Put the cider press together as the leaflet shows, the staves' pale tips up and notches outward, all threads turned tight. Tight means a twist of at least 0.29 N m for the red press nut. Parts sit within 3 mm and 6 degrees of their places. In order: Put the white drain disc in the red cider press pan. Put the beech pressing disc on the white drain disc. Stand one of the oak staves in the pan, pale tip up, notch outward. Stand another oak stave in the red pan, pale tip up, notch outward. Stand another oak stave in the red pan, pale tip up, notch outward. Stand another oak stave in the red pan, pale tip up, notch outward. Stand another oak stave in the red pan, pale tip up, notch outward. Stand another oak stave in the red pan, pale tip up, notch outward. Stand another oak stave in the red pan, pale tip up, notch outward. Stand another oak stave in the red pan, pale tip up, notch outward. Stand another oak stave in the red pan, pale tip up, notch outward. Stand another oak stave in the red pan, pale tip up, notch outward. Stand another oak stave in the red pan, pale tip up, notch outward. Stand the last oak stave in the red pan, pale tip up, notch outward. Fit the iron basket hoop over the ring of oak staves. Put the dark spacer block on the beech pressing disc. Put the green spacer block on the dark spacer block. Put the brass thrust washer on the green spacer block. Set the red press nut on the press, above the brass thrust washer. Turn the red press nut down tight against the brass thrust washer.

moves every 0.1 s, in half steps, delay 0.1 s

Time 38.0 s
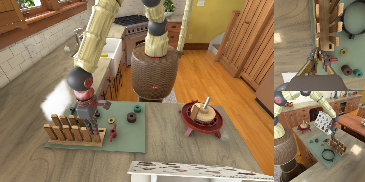C538 R454635348500600500505500600010e493493422

R503480503
R503458503
R501432502
R503412503
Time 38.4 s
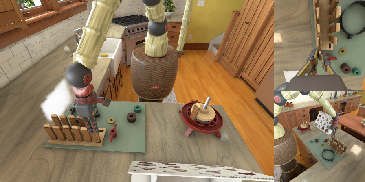C538 R454630348500600500505500600010e494491424

R511390504
R525382505
R559394512500504500500
R592418518500506500500
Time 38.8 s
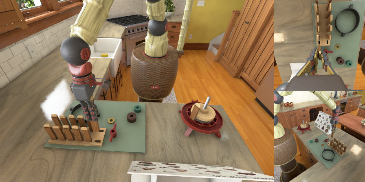C538 R457608349499600500505500600010e499480431

R619444519502510499500
R627460520502514499500
R630472520500516497500
R631474522500518497500
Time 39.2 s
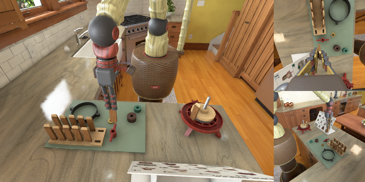C538 R480597352499600500513501599010e512468439

R633474523500518497500
R634474522502518499500
R634474522502516499500
R634474522500516497500
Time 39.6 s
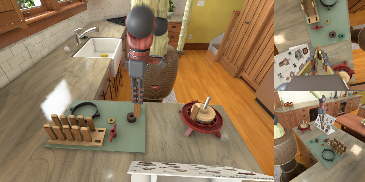C538 R506592356499600500525501597010e524462447

R633476523500518497500
R633476523500518497500
R634474522502518499500
R635474524502516499500
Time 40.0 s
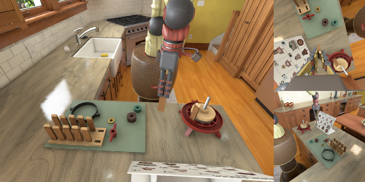C538 R532587361499600499537501593010e534458454

R634474522500518497500
R634476522500518497500
R635482524500516497500
R634492522500512497500
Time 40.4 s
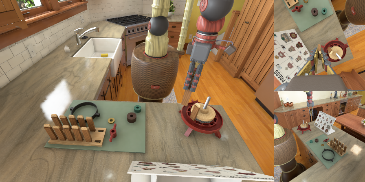C538 R558581365499600500548501588010e543456458

R623520521500510497500
R602552517
R564592512502504499500
R531618506
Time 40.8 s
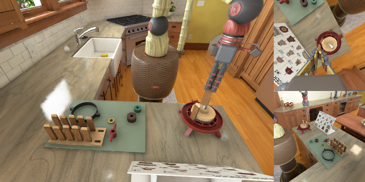C538 R581587368499600500553501585010e551457457

R510626502
R504616502
R503588503
R504560505
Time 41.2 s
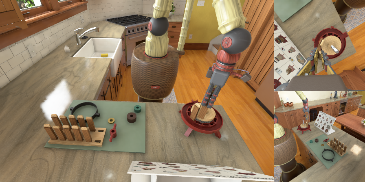C538 R582611368499600501553499584010e557466445

R504530505
hold
hold
hold
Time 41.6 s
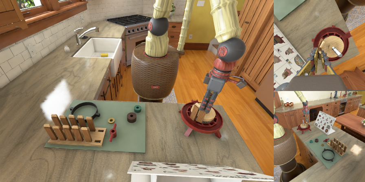C538 R582616369500600500553500585010e558469442

hold
R504506502
R505512503499500498500
R507514505
R504512505
